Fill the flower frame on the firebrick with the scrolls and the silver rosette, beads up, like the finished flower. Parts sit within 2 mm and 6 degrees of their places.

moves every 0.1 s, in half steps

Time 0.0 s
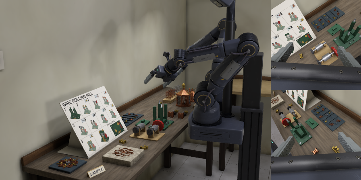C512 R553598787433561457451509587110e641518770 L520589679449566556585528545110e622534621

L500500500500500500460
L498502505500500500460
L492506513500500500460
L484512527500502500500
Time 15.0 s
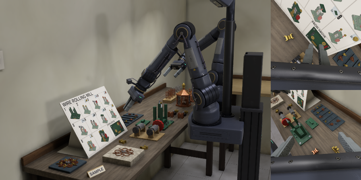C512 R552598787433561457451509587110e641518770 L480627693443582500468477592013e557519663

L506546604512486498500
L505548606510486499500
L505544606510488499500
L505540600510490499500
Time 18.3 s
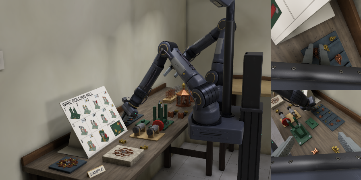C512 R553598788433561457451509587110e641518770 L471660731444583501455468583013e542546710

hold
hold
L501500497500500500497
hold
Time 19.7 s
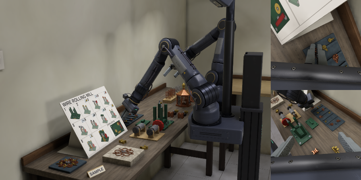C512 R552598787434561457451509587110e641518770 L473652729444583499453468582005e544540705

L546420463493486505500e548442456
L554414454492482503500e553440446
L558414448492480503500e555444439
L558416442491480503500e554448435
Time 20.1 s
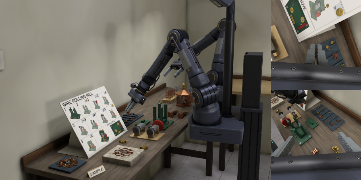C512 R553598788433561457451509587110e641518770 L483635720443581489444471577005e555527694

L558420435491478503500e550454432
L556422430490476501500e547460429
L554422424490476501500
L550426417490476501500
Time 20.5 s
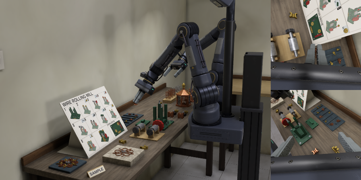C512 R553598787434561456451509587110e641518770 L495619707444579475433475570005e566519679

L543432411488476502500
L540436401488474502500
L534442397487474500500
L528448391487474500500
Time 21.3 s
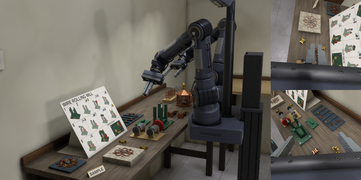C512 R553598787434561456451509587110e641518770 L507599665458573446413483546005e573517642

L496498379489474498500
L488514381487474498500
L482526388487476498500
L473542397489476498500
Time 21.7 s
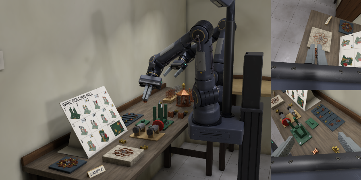C512 R553598787433561457451509587110e641518770 L505601641470569434405488531005e572518637

L468556407490476497500e458488599
L464566419490478497500
L459572430490480497500
L457580437492480496500
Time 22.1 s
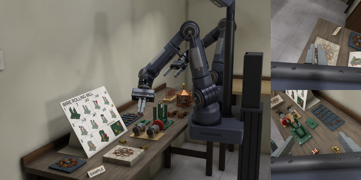C512 R553598787433561457451509587110e641518770 L498614624484564425401493515005e559518660

L456588441494480496500
L456592447494480496500
L457592456495482498500
L461594461495484498500
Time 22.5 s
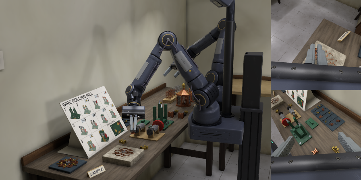C512 R552598787433561457451509587110e641518770 L489632612498561421400497500005e533533674

L466588469497486497500
L476572479497488497500
L482558485497492499500
L490540491499496498500
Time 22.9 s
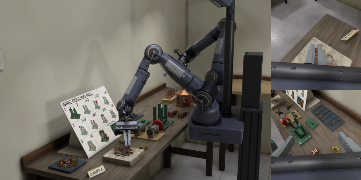C512 R552598787433561457451509587110e641518770 L483648607506558419400499492005e518549676

L496528495
L499512498
hold
hold
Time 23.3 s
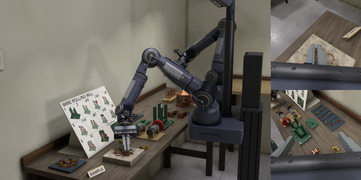C512 R552598787433561457451509587110e641518770 L482652607507558419400500491005e516552676

hold
hold
hold
L503498501
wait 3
L500502500499500498500
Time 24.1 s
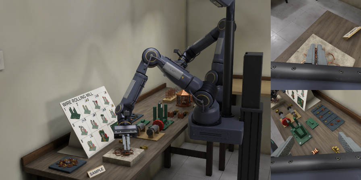C512 R552598787434561457451509587110e641518770 L482652607507558419400500491005e516552676

L500506500502500493500
L502508499503500490500
L504508499
L502508499
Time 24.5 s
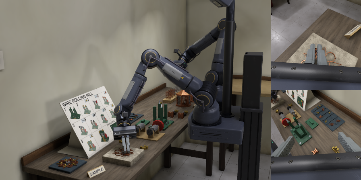C512 R552598787434561457451509587110e641518770 L482653607510559420400504491005e515553674

L500508500
hold
L502502499
L502498499
hold
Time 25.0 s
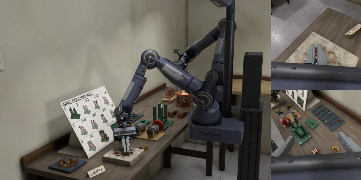C512 R552598787434561457451509587110e641518770 L482654607510559420400504491005e514554674

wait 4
L502500499500500500510
L502500499498500501507
hold
L502498499500500500500
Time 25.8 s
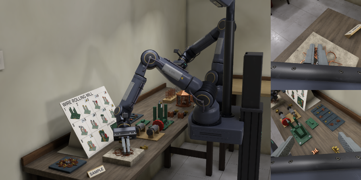C512 R552598787434561457451509587110e641518770 L482654607510558419400504491014e514554675

hold
hold
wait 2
L501488504
L501476510
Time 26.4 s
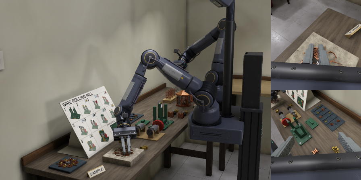C512 R552598787434561457451509587110e641518770 L482654607510559420400504491012e515554675

L501466527500506500500
L501462546500514500500
L499464570503522501500
L500464591503530501500
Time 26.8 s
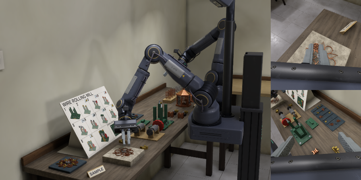C512 R552598787434561457451509587110e641518770 L482647616502559419400504500012e521546678

L500468604503536501500
L499470608502538499500
L499474606504538499500
L499476606504538499500
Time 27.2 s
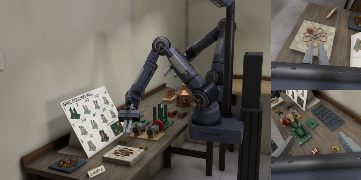C512 R553598787434561457451509587110e641518770 L481641635484561422403504523012e533538686

L498478604504540501500
L499478602503540501500
L499480600503540501500
L499480596504538499500e544482517
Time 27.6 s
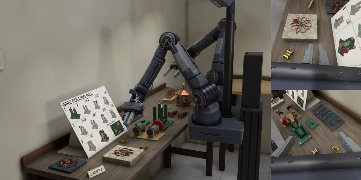C512 R553598787434561457451509587110e641518770 L481636660460562433415503553012e543532691

L499482596504538499500
L500484597504538499500
L498488598504538499500
L499488600504540499500
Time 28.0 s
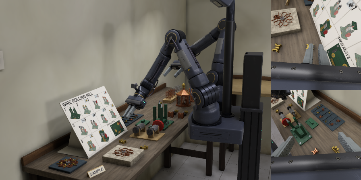C512 R553598787434561457451509587110e641518770 L480633678446564446430502572012e551529693

L499492600502540499500
L499496600501540497500
L499502600503540497500
L500506604503540497500
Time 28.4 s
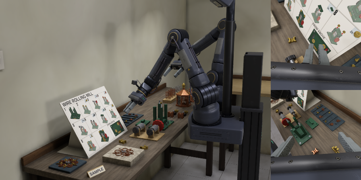C512 R553598788433561457451509587110e641518770 L480632699434566464453502588012e554528695

L500512604503540497500
L499518608503540497500
L499524608504540499500
L500528610502540499500e501528544
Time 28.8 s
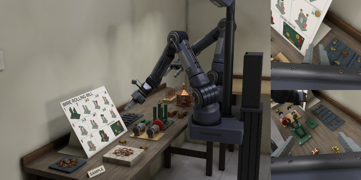C512 R553598787433561457451509587110e641518770 L479636724428568487484501599012e554532701

L500532604501538497500e496532544
L500534597501534497500e491534541
L498534579501526497500e489532536
L497528558501520497500
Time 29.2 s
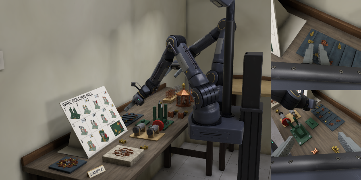C512 R553598788433561457451509587110e641518770 L478643744428569504507501600012e553538709

L497522539502512499500
L496516520
L498508507
hold
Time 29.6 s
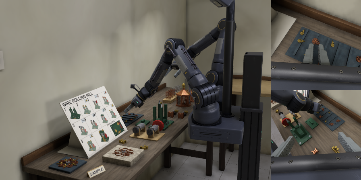C512 R553598788433561457451509587110e641518770 L478647750428569509512500599012e551542713

hold
hold
hold
L501498496
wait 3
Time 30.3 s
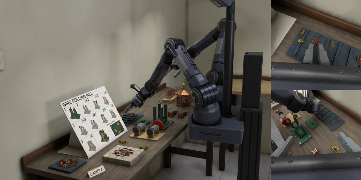C512 R553598788433561457451509587110e641518770 L478647750428569509512500599012e551542713

L482516498
L466532499
L456540501
L461536503500502500500
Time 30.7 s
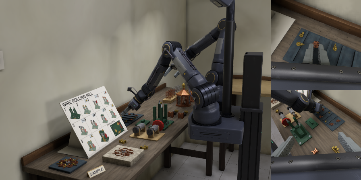C512 R552598788433561457451509587110e641518770 L472652750428569508512500599012e547547715

L469530502
L477522502
L483514500
L491508499
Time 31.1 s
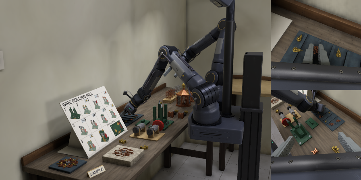C512 R553598788433561457451509587110e641518770 L466658751429569509513500599012e543553717

L496502499
hold
L501500497
hold
L501500497500500500497
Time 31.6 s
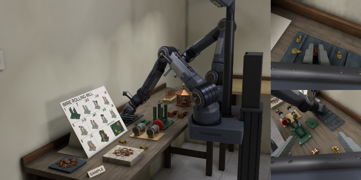C512 R553598788433561457451509587110e641518770 L466658751428569509513500599012e543553717

L501498497
hold
L501498497502500499497
hold
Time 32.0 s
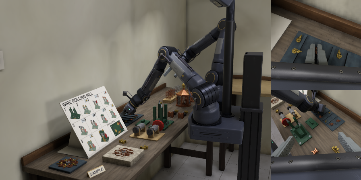C512 R553598788433561457451509587110e641518770 L466658751429569509513500599005e542553717

hold
hold
hold
L501486497500500500506
L501472496
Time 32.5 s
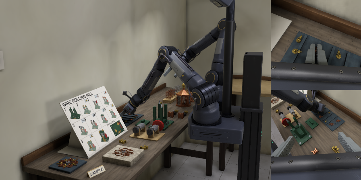C512 R553598788433561457451509587110e641518770 L466658751429570509513500599005e543553717

L502454493
L502440487500502500500
L501422478
L500410470500504500500
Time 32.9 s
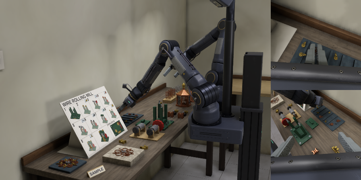C512 R553598788433561456451509587110e641518770 L466644748429569510514500599005e544544709

L501400461500504500500e517432426
L501396455500504500500
L501394449500504500500
L502402444500504500500
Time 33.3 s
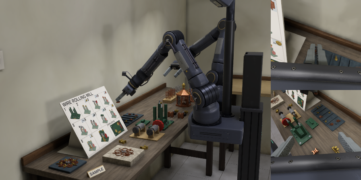C512 R553598788433561456451509587110e641518770 L466623739429570513517500598005e547530692

L502406434500506500500
L502412427500506500500
L503422416500504500500
L503436410500504500500
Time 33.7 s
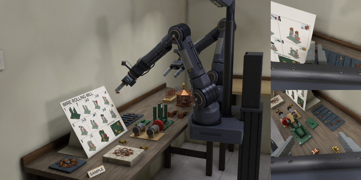C512 R553598787434561456451509587110e641518770 L466607726430570515521499598005e552522670

L503454398500504500500
L504474391498504501500
L504494389500504500500
L503510387500504500500
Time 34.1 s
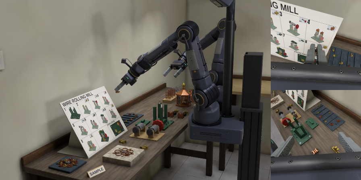C512 R553598787434561456451509587110e641518770 L467601701430570518524499597005e559519651

L504524391500504500500
L504532391
L505538392500502500500
L504542397500504500500
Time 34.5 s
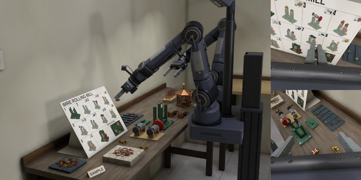C512 R552598787434561457451509587110e641518771 L468608679431569519526499597005e563519641

L504548397
L504552397500502500500
L504554401500502500500
L504556401500502500500
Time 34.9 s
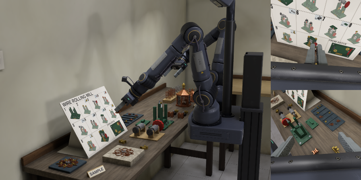C512 R553598787433561457451509587110e641518771 L469619658431569521528499596005e562520639

L505554403500502500500
L504556401500502500500e444518511
L504556401
L503554404498502501500
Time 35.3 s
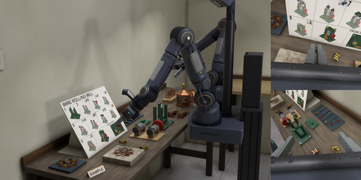C512 R552598787433561457451509587110e641518770 L469631638431569522530499596005e551524641

L504552401
L505552403
L505552409501500502500
L503550418
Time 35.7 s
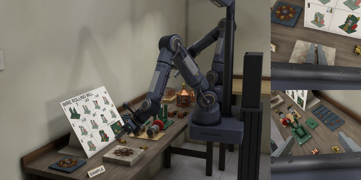C512 R552598787433561457451509587110e641518770 L470643619431569522530500595005e537533637

L503548435
L502544457500500500500
L503534478
L503524490
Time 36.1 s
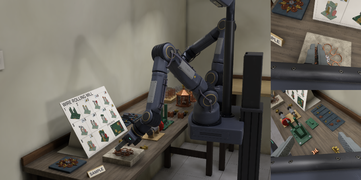C512 R552598787434561457451509587110e641518770 L470651611431569523531499595005e528542632

L503510497
L502504499
hold
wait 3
L503498503
